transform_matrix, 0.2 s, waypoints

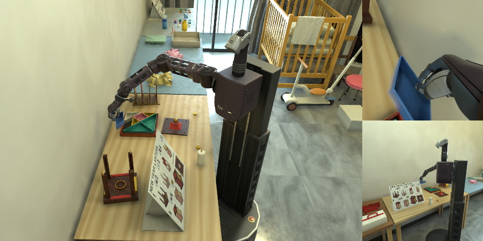R 412 -566 166, -3 5 -100, 98 -19 -4, 0, tips 15 38 102, 17 50 103, 2 44 101, -8 34 56, -18 33 50. Base. Camera 1160 728 1226, -57 -57 -59, -72 70 2
matrix: 0.187 0.982 -0.034 0.412 0.982 -0.186 0.046 -0.566 0.039 -0.042 -0.998 0.166; gripper: 0.000; thumb: 0.015 0.038 0.102; index: 0.017 0.050 0.103; middle: 0.002 0.044 0.101; ring: -0.008 0.034 0.056; little: -0.018 0.033 0.050
base: 0.000 0.000 0.000

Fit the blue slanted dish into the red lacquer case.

matrix: 0.338 0.941 -0.011 0.383 0.941 -0.338 0.020 -0.602 0.015 -0.017 -1.000 0.131; thumb: 0.015 0.058 0.091; index: 0.017 0.040 0.099; middle: 0.004 0.037 0.097; little: -0.018 0.032 0.050
